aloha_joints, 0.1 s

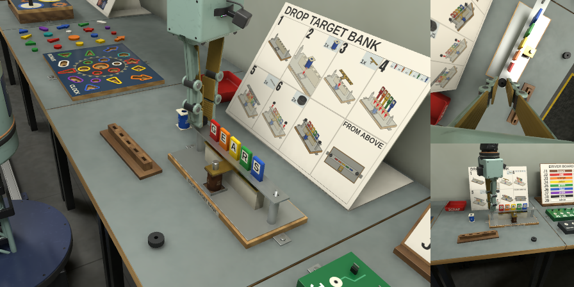R joints 54 36 110 0 34 -163, 452 -581 108, 0 0 -100, -94 -33 0, 24. Torso joints 143. Base. Camera 81 -1218 506, 45 71 -54, 86 -51 6
[0.941, 0.628, 1.922, -0.003, 0.591, -2.844, 0.14, 0.143, 0.000, 0.000, 0.000]

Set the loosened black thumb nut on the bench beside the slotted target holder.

[0.941, 0.623, 1.920, -0.003, 0.597, -2.930, 0.00, 0.143, 0.000, 0.000, 0.000]
